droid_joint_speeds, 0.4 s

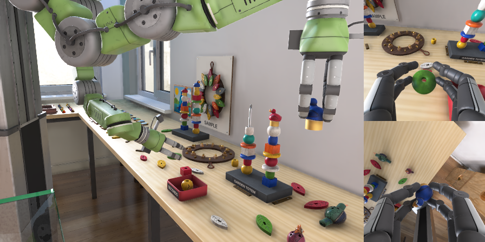R joints 26 44 52 16 121 146 -144, 601 -450 1109, 0 0 -100, -51 -86 0, 17, tips 19 -15 144, 18 18 145, -18 12 144, -18 -17 145. L joints -59 -40 54 69 88 104 -27, 405 75 865, 75 43 -51, 50 -87 0, 28, tips 18 24 145, 18 -20 144, -18 -32 146, -18 32 146. Torso joints 763. Base. Camera 325 -881 1191, 10 97 -22, 99 -11 1

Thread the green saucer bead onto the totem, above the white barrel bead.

[0.00, -0.01, 0.01, 0.00, 0.00, 0.00, 0.00, 0.99, 0.000, 0.000, 0.000, 0.000, 0.000, 0.000, 0.000, 0.001, -0.002, 0.000, 0.000, 0.000, 0.31, 0.16, 0.28, 0.05, 0.06, -0.06, -0.57, 0.79, 0.000, 0.000, 0.000, 0.000, 0.000, 0.000, 0.000, 0.000, 0.000, 0.000, 0.000, 0.000, 0.000, 0.000, 0.000, 0.000]
